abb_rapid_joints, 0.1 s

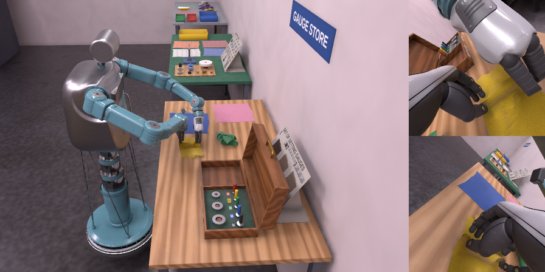R joints 73 27 -94 91 84 -42 -23, 437 -9 57, 0 0 -100, 13 99 0, 13, tips 16 33 124, 24 62 125, 7 61 125. L joints 73 11 -87 55 102 -51 -52, 535 -9 57, 0 0 -100, -11 99 0, 14, tips 15 -32 124, 24 -60 126, 7 -61 125. Torso joints 378. Base. Camera 470 -1682 1143, 5 84 -53, 100 -6 0
T_ROB_R: MoveAbsJ [73.0,27.0,-93.9,91.2,84.1,-42.1,-22.8], vmax, fine, tool0;
T_ROB_R: g_MoveTo 13.1;
T_ROB_R: Set_thumb [15.8,33.4,123.8];
T_ROB_R: Set_index [24.0,62.0,125.5];
T_ROB_R: Set_middle [7.0,60.9,124.9];
T_ROB_L: MoveAbsJ [73.2,10.7,-86.7,54.7,101.9,-50.9,-51.7], vmax, fine, tool0;
T_ROB_L: g_MoveTo 13.5;
T_ROB_L: Set_thumb [14.9,-31.9,123.8];
T_ROB_L: Set_index [24.0,-59.6,126.4];
T_ROB_L: Set_middle [7.1,-61.3,125.2];
Set_torso [378.3];
Set_base [0.0,0.0,0.0];

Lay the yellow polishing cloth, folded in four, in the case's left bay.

T_ROB_R: g_MoveTo 34.6;
T_ROB_R: Set_thumb [14.8,22.4,124.8];
T_ROB_R: Set_index [23.7,71.8,125.7];
T_ROB_R: Set_middle [6.2,71.5,125.3];
T_ROB_L: g_MoveTo 34.4;
T_ROB_L: Set_thumb [14.8,-22.9,124.8];
T_ROB_L: Set_index [23.4,-72.1,125.3];
T_ROB_L: Set_middle [6.0,-71.3,125.2];
Set_base [-0.1,0.0,0.0];
